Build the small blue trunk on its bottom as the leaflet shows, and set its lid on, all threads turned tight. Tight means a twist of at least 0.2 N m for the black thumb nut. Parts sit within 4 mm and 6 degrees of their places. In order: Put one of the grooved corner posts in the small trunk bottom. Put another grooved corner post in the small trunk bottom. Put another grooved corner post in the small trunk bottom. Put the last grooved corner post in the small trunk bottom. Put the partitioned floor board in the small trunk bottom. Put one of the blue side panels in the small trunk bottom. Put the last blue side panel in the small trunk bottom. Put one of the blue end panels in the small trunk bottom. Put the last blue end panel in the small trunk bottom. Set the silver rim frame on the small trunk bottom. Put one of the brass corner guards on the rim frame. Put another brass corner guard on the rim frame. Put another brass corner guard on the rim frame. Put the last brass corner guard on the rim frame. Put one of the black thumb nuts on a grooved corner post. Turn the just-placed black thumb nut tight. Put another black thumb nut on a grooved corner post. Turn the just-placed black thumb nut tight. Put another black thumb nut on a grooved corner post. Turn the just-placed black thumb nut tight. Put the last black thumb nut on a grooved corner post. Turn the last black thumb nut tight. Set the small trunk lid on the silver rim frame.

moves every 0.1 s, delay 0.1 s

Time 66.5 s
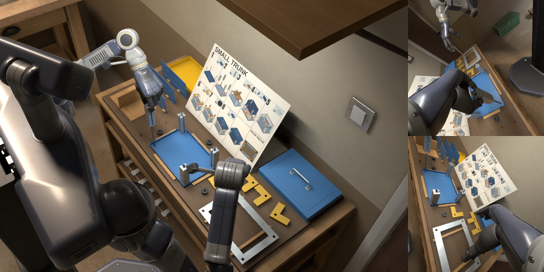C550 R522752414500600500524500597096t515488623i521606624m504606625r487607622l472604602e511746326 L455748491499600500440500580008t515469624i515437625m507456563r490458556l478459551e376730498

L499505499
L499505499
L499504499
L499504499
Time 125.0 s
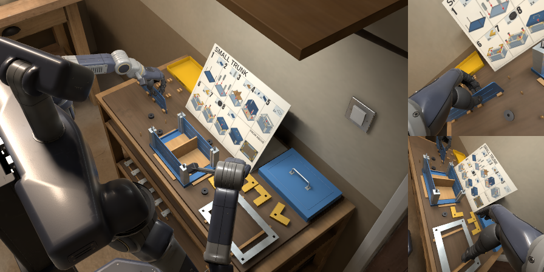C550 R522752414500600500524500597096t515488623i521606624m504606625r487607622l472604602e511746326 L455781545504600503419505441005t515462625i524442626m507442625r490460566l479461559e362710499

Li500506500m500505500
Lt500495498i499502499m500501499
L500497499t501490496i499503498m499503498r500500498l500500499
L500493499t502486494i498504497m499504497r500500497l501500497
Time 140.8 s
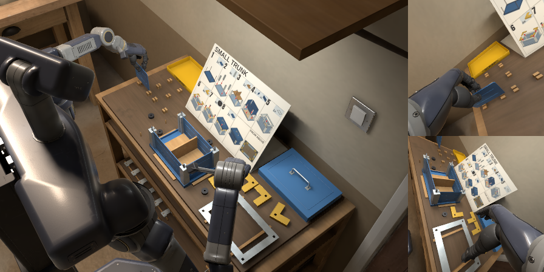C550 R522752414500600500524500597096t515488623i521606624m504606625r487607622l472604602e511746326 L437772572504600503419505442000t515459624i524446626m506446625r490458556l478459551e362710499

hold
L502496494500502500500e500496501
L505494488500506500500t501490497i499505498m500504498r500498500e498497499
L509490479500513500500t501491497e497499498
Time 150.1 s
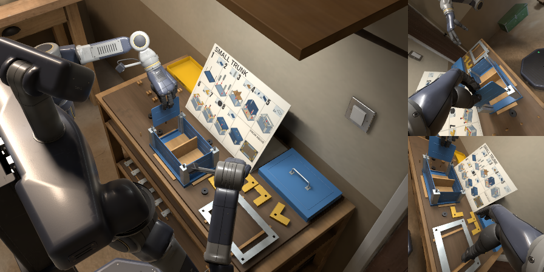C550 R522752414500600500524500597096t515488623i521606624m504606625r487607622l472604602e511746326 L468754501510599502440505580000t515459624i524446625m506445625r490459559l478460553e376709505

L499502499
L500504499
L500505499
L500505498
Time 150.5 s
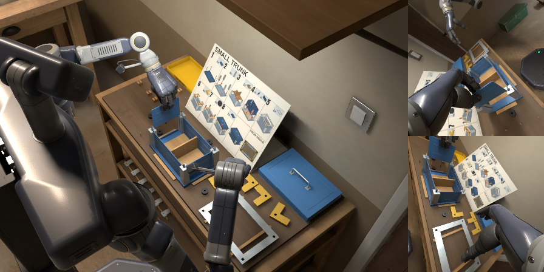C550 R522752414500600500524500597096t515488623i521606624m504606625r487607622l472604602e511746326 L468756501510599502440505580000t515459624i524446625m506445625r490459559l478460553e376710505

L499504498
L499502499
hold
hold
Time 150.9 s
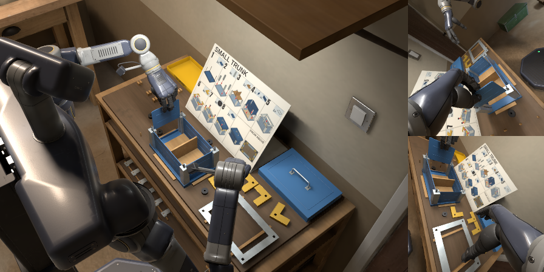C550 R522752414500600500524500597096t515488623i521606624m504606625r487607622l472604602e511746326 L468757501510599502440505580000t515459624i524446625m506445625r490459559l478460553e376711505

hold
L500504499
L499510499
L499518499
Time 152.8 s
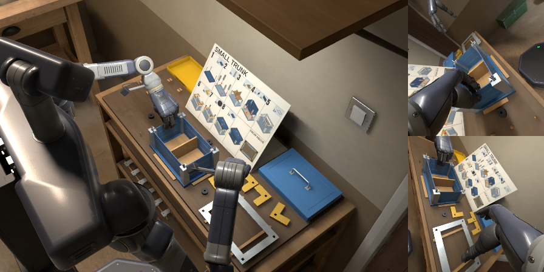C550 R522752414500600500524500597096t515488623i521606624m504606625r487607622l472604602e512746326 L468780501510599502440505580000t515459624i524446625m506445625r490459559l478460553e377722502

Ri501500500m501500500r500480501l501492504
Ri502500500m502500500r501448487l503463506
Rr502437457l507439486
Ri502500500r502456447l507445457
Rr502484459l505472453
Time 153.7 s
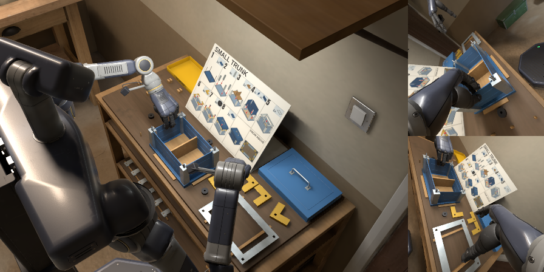C550 R522752414500600500524500597096t515488623i524605624m506606625r490539570l479539561e512746326 L468780501510599502440505580000t515459624i524446625m506445625r490459559l478460553e377722502

Lt500501500i500499500m500499500
Lt500502500i500498500m500498500
Lt500503500i500496500m500496500
Lt500504500i500495500m500495500
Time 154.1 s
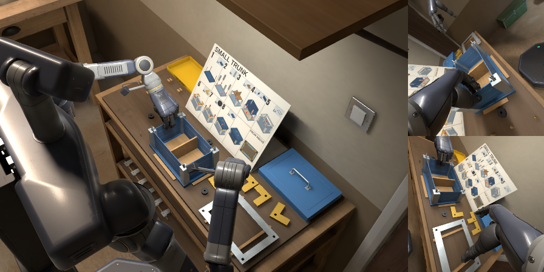C550 R522752414500600500524500597096t515488623i524605624m506606625r490540566l479539560e512746326 L468780501510599502440505580002t515461625i524444625m506444625r490459559l478460553e377722502

Lt500506500r500500502l500501502
Li500497500r500500503l501502503
Lr500500504l501502503
Ll501501503
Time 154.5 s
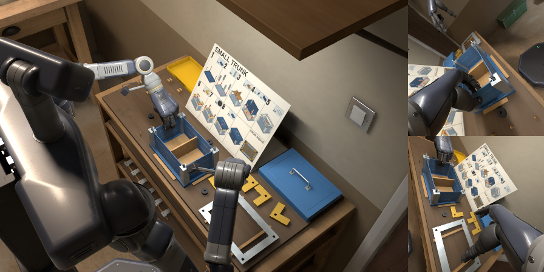C550 R522752414500600500524500597096t515488623i524605624m506606625r490540566l479539560e512746326 L468780501510599502440505580012t514466625i524440625m506440625r490459561l479461556e377722502

R500500499t500504501i500493501m500496500 L500498499t501503500i500497500m500497500r500500502
R502503497500498500500t500512501i500485501m500488500 L500493499r500500502
R506507494500495500500t500511501i500486501m500488500 L500487498t500503500i500497500m500497500l500500501
R512514489500490500500t500513500i500489500m500488500 L503479495500498500500t500508500i500492500m500492500r500500502
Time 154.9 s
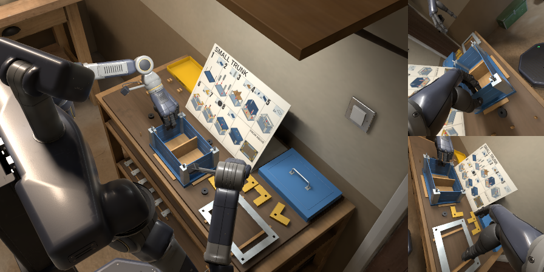C550 R523753414500600500521500598086t515495624i524594626m506599625r490540566l479539560e510747325 L468778500510599502440505580017t515469625i524437625m507437625r490459564l479462558e377721502

R517522485500485500500t500512500i500489500m500488500 L507474489500495500500r500501501l500499501e501486505
R523528480501481500500t500513500i500489500m500488500 L515478478499489501500r500501501e502487505
R526533477501478500500t500513500i500489500m500488500 L524485468498484501500r500501501l500499501e506491505
R528535476500477500500t500512500i500488500m500488500 L530492461498480501500e513493506
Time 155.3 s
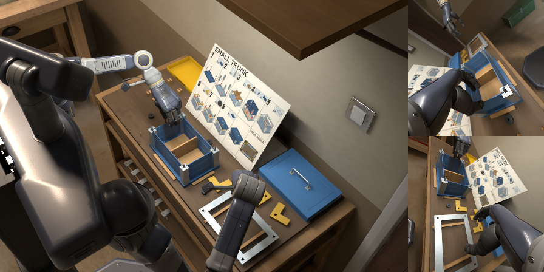C550 R531764407500600500497500600057t515510624i524581626m506584625r490540566l479539560e504749319 L473769494509600502431505572031t515476625i524430625m507430625r490460566l479461559e378716504

R529534476500476499500t500510500i500495500m500488500 L533497458498477501500e520491508
R528533477500476499500t500503500i500495500m500495500 L534499456498476501500e528492509
R526532479500478499500t500502500m500496500 L533499456498477500500e534512503
R523529481500481499500t500499500m500499500 L533499456498477500500e541529497
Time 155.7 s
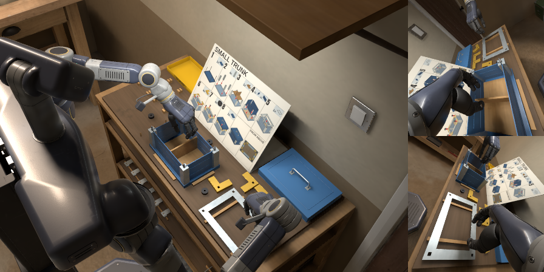C550 R544779396500600500462500592038t515520624i524572626m506573625r490540566l479539560e508745319 L488768475506600502411504544032t515477625i524429625m507429625r490460566l478461559e390715507

R519524484500483499500t500509499i499495499m500494499r500500499l500500499 L533500456498476501500e551528494
R513515489500488499500t500502500i500499500m501499500r500500501l500499500 L532502455499475501500
R507508493500493500500t500508499i500496499m500496499r500500499l500500499 L529505454499476500500
R503504496t500498500i500502500m500502500r500500501l501500500 L521510453499477500500
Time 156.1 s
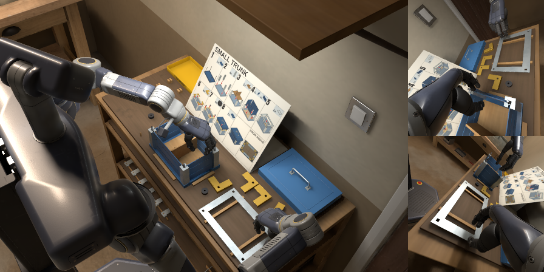C550 R552789391500600500443500582030t515524624i523569625m506569625r490540566l478539559e513743322 L503768455504600501401504510032t515477625i524429625m507429625r490460566l478461559e414727503

Ri500502500 L513516452500477501500e554524469
L507521451500478501500e550522464
L504525450499479501500e545522458
L503526450499479501500e542521453
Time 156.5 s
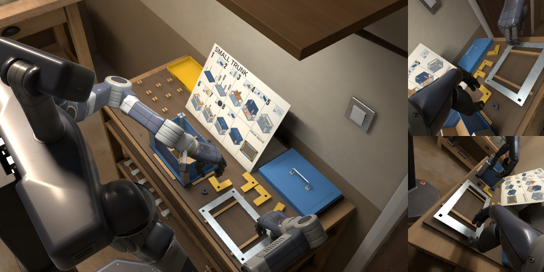C550 R553789390500600500442500581032t515523624i524570625m506570625r490540566l479539559e513742322 L508775437503600501402503480032t515477625i524429625m507429625r490460566l478461560e431734492

L503525451500479501500e538517449
L502522456500481501500e531512451
L501518462500485501500e524508457
L500512474500490500500
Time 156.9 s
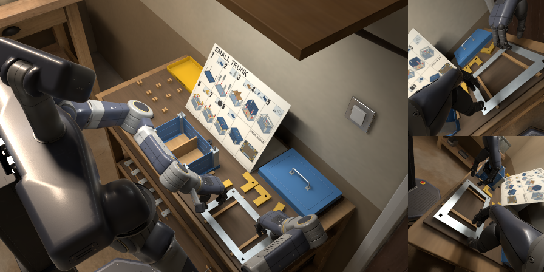C550 R553790390500600500442500581033t515523624i524571625m506571625r490540566l479539559e513742322 L510787413500600500414500449032t515477625i524429625m507429625r490460566l478461560e450743466

L499507486500494500500
L499503494
L499501498499499500500
hold
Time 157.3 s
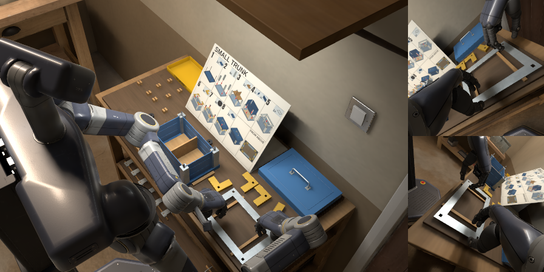C550 R552790390500600500442500581033t515523624i524571625m506571625r490540566l479539559e513743322 L511790407500600501419500442032t515477625i524429625m507429625r490460566l478461560e452744461

hold
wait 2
L498499501
hold
hold
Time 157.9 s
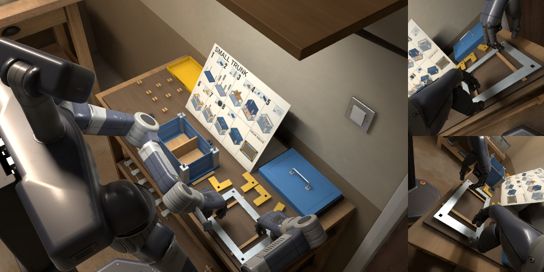C550 R553790390500600500442500581033t515523624i524571625m506571625r490540566l479539559e513743322 L511790407500600500419500442032t515477625i524429625m507429625r490460566l478461560e451744461

L499499501
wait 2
R498502500 L499502500
R498505501 L499505500
R499509501 L498509500
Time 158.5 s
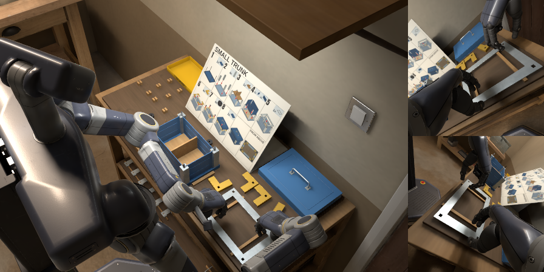C550 R552790390500600500442500581033t515523624i524571625m506571625r490540566l479539559e512743322 L511790408500600500419500442032t515477625i524429625m507429625r490460566l478461560e451744461

R499512501 L498512500
R499512500 L499512501
R498511500 L499511500
R498508500 L499508500
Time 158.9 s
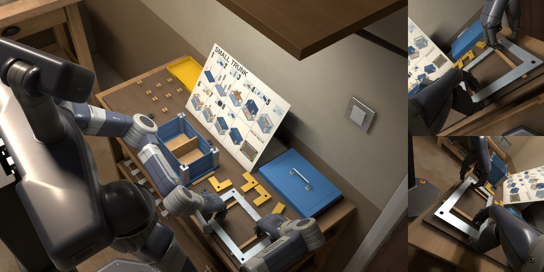C550 R553796390500600500442500581033t515523624i524571625m506571625r490540566l479539559e512745323 L511796408500600500419500442032t515477625i524429625m507429625r490460566l478461560e450746460

R499504500 L499504500
hold
hold
Rt500503500i500496500m500497501 Lt500494500i500504500m500504500
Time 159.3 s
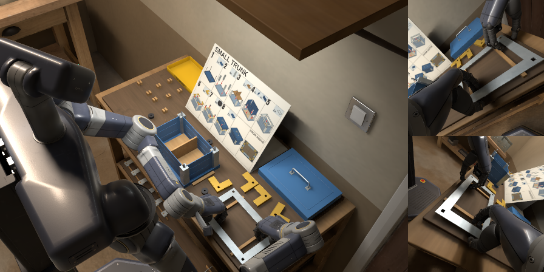C550 R552797390500600501442499581033t515523624i524571625m506570625r490540566l479539559e511745324 L511797407500600500419500442032t515477625i524429625m507429625r490460566l478461560e449746460

Rt500504500 Li500505500m500505500
Ri500495500m500496500 Lt500494500i500505500m500505500
Rt500503500i500495500m500495500 Lt500495500i500505500m500505500
Rt500503500i500495500m500495500 Lt500500499i500505500m500505500
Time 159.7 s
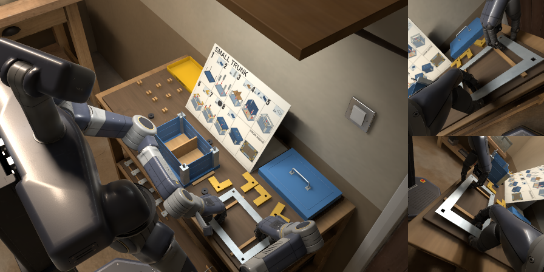C550 R552798390500600500442500581025t515526624i524566625m506567625r490540566l479539559e511745324 L511797408500600500419500442022t515472625i524434625m507434625r490460566l478461560e449746460

Rt500503500i500497500m500495500 Lt500497499i500502500m500501500
Rt500499501i500499500m500499500 L498500500t501491497i499503498m500503498r500500499l501500499
Rt500504499i500497499m500497498r500500499 Lt501484496i499505498m499505497r500500497l501500497
Rt501510497i499494498m500495497r500500497l500500498 Lt501484496i499506498m499506497
Rt501514496i499493498m500493497 Lt501486496i499507498m499507497r500500497
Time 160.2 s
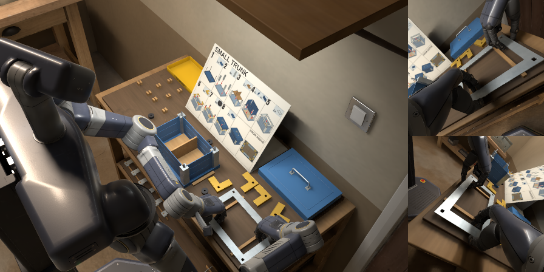C550 R552798390500600500442500581021t515527624i524564626m506564625r490540566l479539559e511745324 L511797407500600500419500442019t515470624i524435625m506435625r490460564l479461558e449746460

Rr500500497l500500497 Lr500500497l501500498
Rt501513497i499493498m500493498r500500497 Ll501500498
R499498500r500500497l501501498 L499498501r500500497l500500498
R498494500i499492498r500500497l501501498 L498494501r500500497l500500498
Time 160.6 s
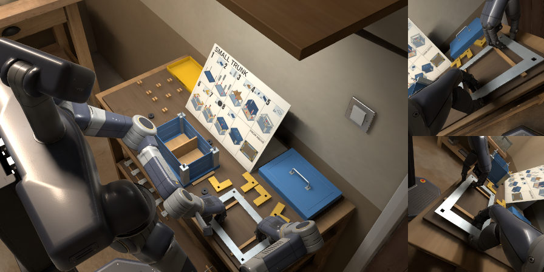C550 R552798390500600500442500581020t516529624i524563625m506563625r490540563l479539556e511745324 L511797407500600500419500442019t515469624i524435625m506435625r490460561l479461555e449746460

R498489500r500500497l500501498 L498490500e505494502
R499485500 L499486500r500499497l500499498
R499485500r500501497l500500498 L499484500
R499490500 L499490500
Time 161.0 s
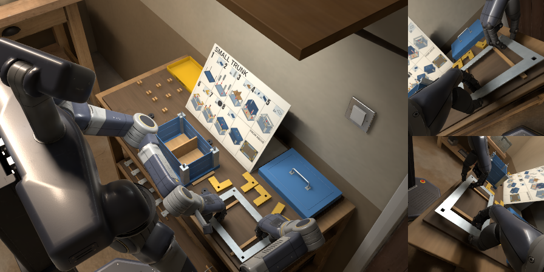C550 R552793390500600500442500581019t516529624i524563626m507563625r490540559l479541554e512744323 L511793408500600500419500442019t515469624i524435625m506435625r491460558l479460553e451744461

Rl500501498 L499496500t501487496r499499499l500499499
hold
Rt501513496r499501499 L498499501
R498498501 Lr500498499l500499499
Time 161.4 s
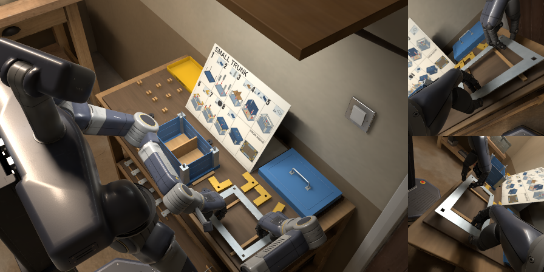C550 R553791390500600500442500581019t516529624i524563625m507563625r490541557l478541552e512744323 L511791407500600500419500442019t515469624i524435625m506435625r490459557l478459552e451744461

R497495503 L497496503501500499500
R495491506r500502499l500500499 L495491506
R491483511e505495500 L491483512
R487475517 L487475517
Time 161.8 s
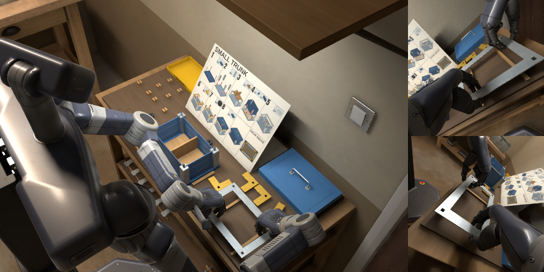C550 R551789392500600500442500581019t516529624i524563626m507563625r490543556l478542551e512743323 L509789409500600501419501442019t515469624i524435625m506435625r490457556l478458551e451744462

R485469521 L485469521
R483466523500499499500 L483466524e493492521
R482464524 L482465524e494490521
R482465525 L482465525e493490520
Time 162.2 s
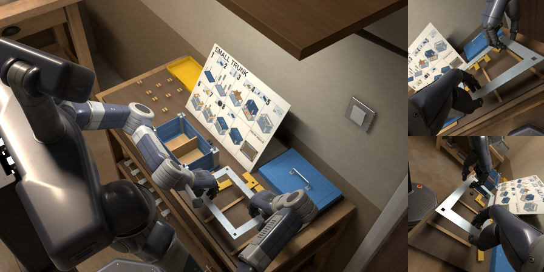C550 R544773403501600500441500581019t516529624i524563626m507563625r490543556l478542551e517740325 L502773420501600500419501442019t515469624i524435625m506435625r490457556l478458551e447741473

R482469526 L482469526e490492520
R481475528 L481475528e486494521
R478484532501500500500 L478484531e478498522
R476493535 L476493534501499500500e468501524
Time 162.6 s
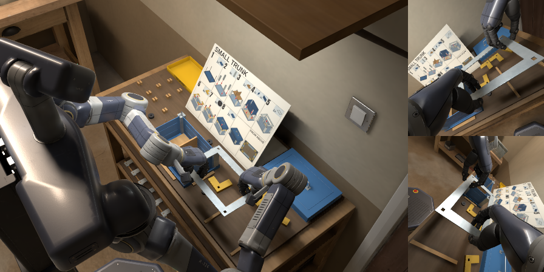C550 R537763414501600500441500581019t516529624i524563626m507563625r490543556l478542551e521737330 L495762431501600500419501442019t515469624i524435625m506435625r490457556l478458551e442739480

R475500536501500500500 L475500536e460503525
R474504537 L474504537501500500500e453502524
R474505537 L474505537e447501522
R474505537 L474505538501500500500e444498519
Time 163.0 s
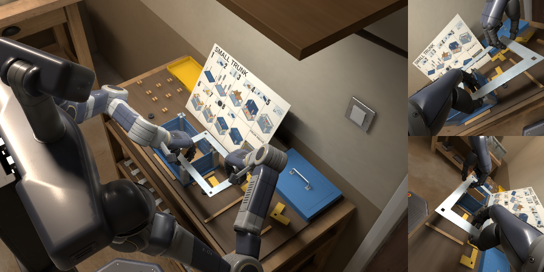C550 R526763430501600501441499581019t516529624i524563626m507563625r490543556l478542551e524737339 L484763447501600501419501441019t515469624i524435625m506435625r490457556l478458551e425740491

R474505537501500499500 L474505538e441495515
R475505538 L474504538501499500500e438492510
R475504537502500500500 L474504537e437488506
R475504536 L475505536e439487500
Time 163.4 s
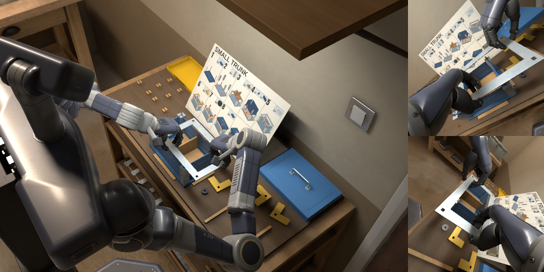C550 R514766450501600502441499581019t516529624i524563626m507563625r490543556l478542551e525736356 L472766467501600502419502441019t515469624i524435625m506435625r490457556l478458551e391736498

R478504532 L478504533501500500500e445487496
R481504527 L481503527e456486494
R487502518 L487502518501499499500e470490494
R493501509501499499500 L493501510
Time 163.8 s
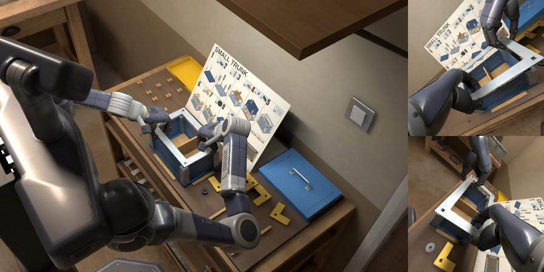C550 R506768461501600502441499580019t516528624i524563625m507563625r490543556l478542551e524735365 L464768478501600503419503441019t515469624i524435625m506435625r490457556l478458551e374732496

R497500503 L497500504
R499499499501500500500 L499499500
R500499498
hold
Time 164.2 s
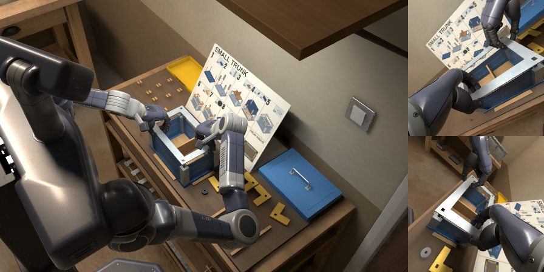C550 R505768463502600503440498580019t516528624i524563625m507563625r490543556l478542551e524735367 L463768480502600503420503441019t515469624i524435625m506435625r490457556l478458551e369730495

hold
Lt500488497i499508498
R500499498 L500499498
hold
L500500498
R500500498
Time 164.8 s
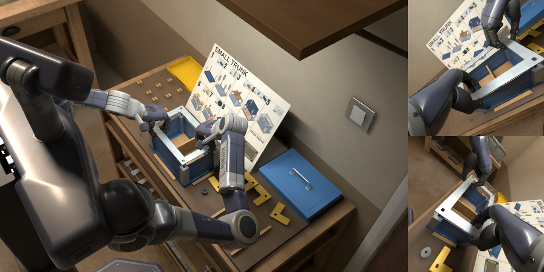C550 R505768463502600503440498580019t516528624i524563625m507563625r490543556l478542551e524735367 L463768480502600504420503441019t514470624i524436625m506435625r490457556l478458551e370730495

hold
hold
hold
R500501499 L500501498
R501503498 L500503498
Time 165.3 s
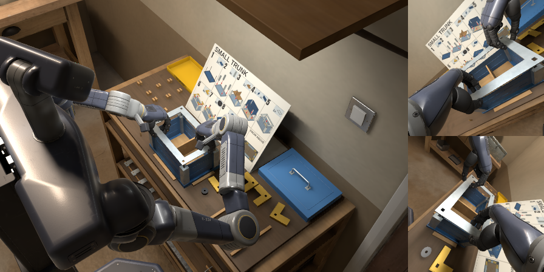C550 R505768463502600503440498580019t516529624i524563625m507563625r490543556l478542551e524735367 L463768480502600504420503441019t514470624i524436625m506435625r490457556l478458551e370730495

R500504498 L499504498
R500504499 L499504499
R500504499 L499504499
R500504499 L499504499
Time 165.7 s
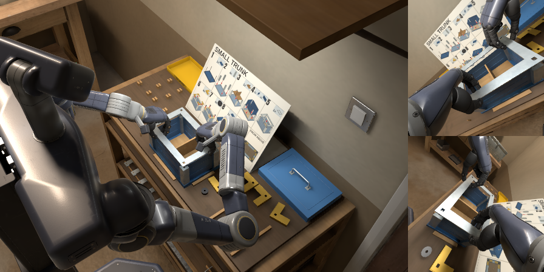C550 R505771463501600503440498580019t516529624i524563625m507563625r490543556l478542551e523736367 L463770480502600504420503441019t514470624i524436625m506435625r490457556l478458551e369731494

R500505499 L500504499t502487497
R500505498 L500504499
R500504498 L499504498
R499504499 L499504499
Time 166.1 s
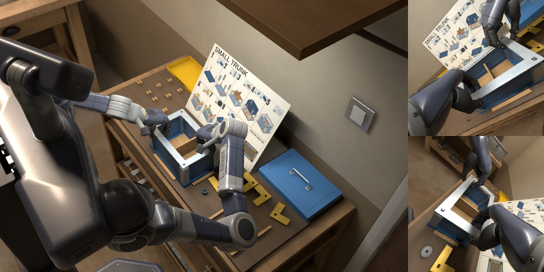C550 R505773463502600503440498580019t516529624i524563625m507563625r490543556l478542551e523737367 L463772480501600504420503441019t515470624i524436625m506435625r490457556l478458551e369732493

R499505499 L499504499
R500504498 L500504499
R500504498 L500504499
R500503499 L499503499
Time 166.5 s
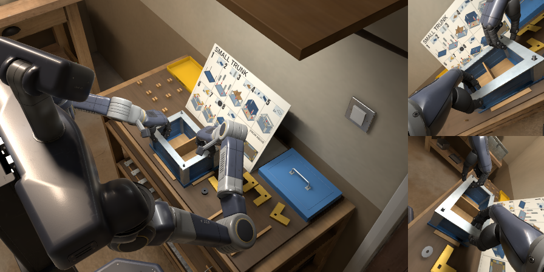C550 R505775463501600503440498580019t516529624i524563625m507563625r490543556l478542551e522738366 L463775480501600504420503441019t515470625i524436625m506435625r490457556l478458551e368733492

L499501499
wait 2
Rt501507499i499497499m499497499 Lt500493498i499504499m500504499
Rt499500500i500500501m500499500 Lt500499500i500500501m500501500
Rt500498500i500502500m500502500 Lt500502500i500498500m500498500
Rt500497500i500503500m500503500 Lt500503500i500497500m500497500
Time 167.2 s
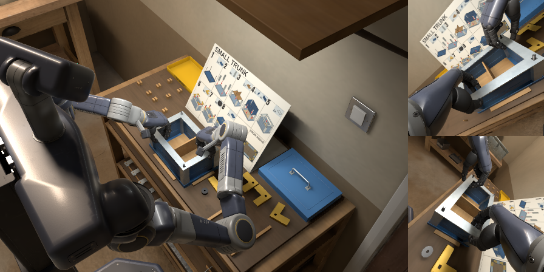C550 R505775463502600503440498580022t516527624i524564626m507564626r490543556l478542551e522738366 L463775480502600504420503441022t515471625i524434626m506434626r490457556l478458551e368733492

Rt500497499i500504499m500504499 Lt500504499i500496499m500496499
Rt500497500m500503500 Lt500503500
Rt500499500i500503500m500504500r500498504l500499504 Lt500503500i500499500m500499500r500501504l500501503
Ri500502500r500499503l500499503
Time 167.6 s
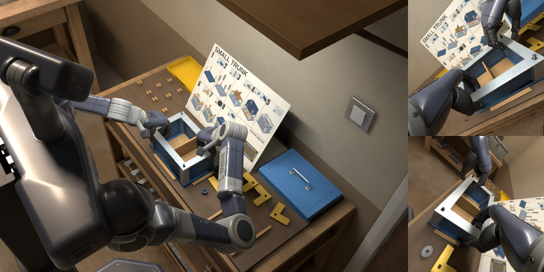C550 R506775463502600503440498580029t515524624i524568625m506568625r490543556l478541551e522738366 L463775480502600504420503441029t515475624i524431625m506430625r490457557l478458551e368733492

R499497498t500499500i500503500m500503500r500498507l501498506 L499497499t500503500i500499500m500499500r500502507l501502506
R499492498r500499504l500500503 L498493500500501500500l500501503
R502486498500502500500r500500504l500501503 L495488506500503500500r500499503l500500503
R506480496500506500500m500501500r500500502l500500502e507491496 L491483516500506500500r500500502l500500502
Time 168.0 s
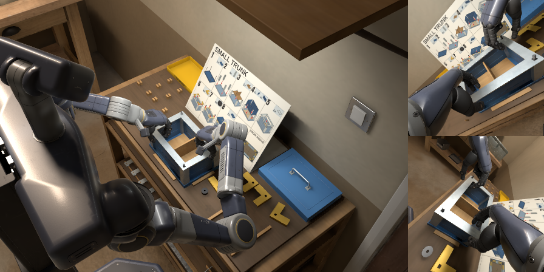C550 R506772463502600503441498581033t515523624i524571625m506571625r490541563l478540556e522737366 L462773481502600504418503442032t515477624i524430625m506430625r490459563l478460556e366730493

R513476492499512501500r500500502e509490490 L484482526500510501500r500500502
R519476489499519502500r500500502 L478482534499514501500
R525481486499524502500r500500502l501500501 L475483539499516501500l501500501
R529489484499527502500r500499501l501500501 L474483543499516500500r500501501
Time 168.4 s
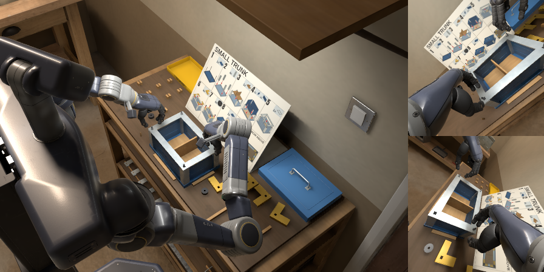C550 R514763458500600502465498594033t515523624i524571625m507571625r490541565l478540558e525735360 L454765496500600503409501459033t515478624i524430625m506429625r490459565l478460558e351710490

R531500484498529502500r500499501 L474484544499516500500
R532510484498529502500l500499501 L474484545499517500500l500501501
R532519484498529501500e495509483 L474484544499517500500
R531525484498529501500 L474484543499517500500
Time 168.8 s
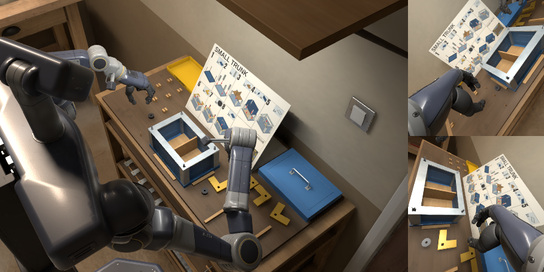C550 R528767451497600500510501600033t515523624i524571625m507571625r490540566l479539559e524738352 L442758517500600501401500483033t515478624i524430625m506429625r490460566l479461559e344699485

R530527484497529501500 L476485539499517500500
R531528484497529501500 L480487533500515500500
R531528484497529500500 L485490524500511500500e510501510
R531528484497528500500 L491494514500506501500e506496507
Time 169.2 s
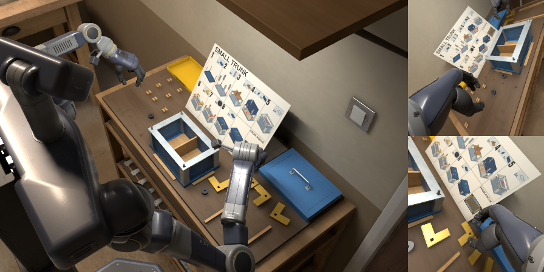C550 R542779445495600497552505585033t515523624i524571625m506571625r490540566l478539560e519744348 L433752532501600500400501504033t515478624i524430625m506429625r490460566l479461560e347702488

R529526484497526500500 L495497506500503501500
R524521486498523500500e496504504 L498498501
R517515490498517499500
R510510494498510499500
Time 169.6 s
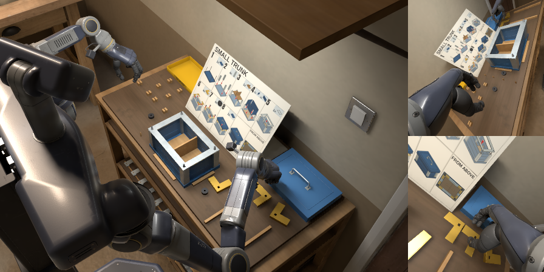C550 R553789439493600495578508562033t515523624i524571625m506571625r490540566l478539560e517747349 L432752534500600500400500507033t515478624i524430625m506429625r490460566l479461560e347701489

R505505496499505500500
R502501498500502500500
hold
hold
R499502499
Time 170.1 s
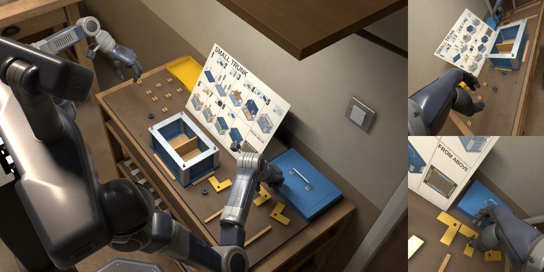C550 R554790439493600495581509558033t515523624i524571625m506571625r490540566l478539560e517747350 L432752534500600500400500507033t515478624i524430625m506429625r490460566l479461560e347701489

R499505499
R499509498
R499512498
R499513498
